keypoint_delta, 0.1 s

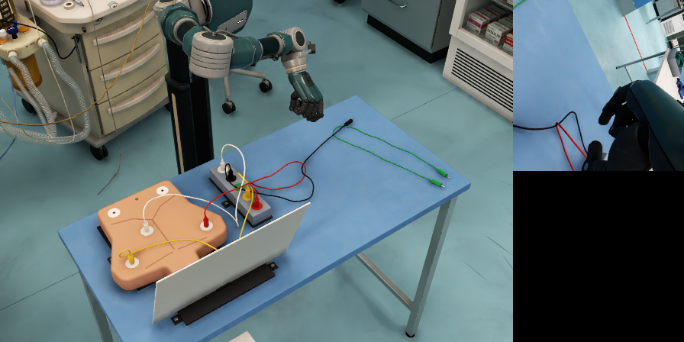R 122 1148 1412, -25 94 -21, 75 5 -66, 11, tips 17 28 106, 18 65 107, 7 43 74, -10 40 66, -22 39 59. Base. Camera 1340, -1 69 72, 100 1 0

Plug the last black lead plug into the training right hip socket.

R523510532519510527528510524t500500500i500500500m500500500r500500500l500501500 B500500500
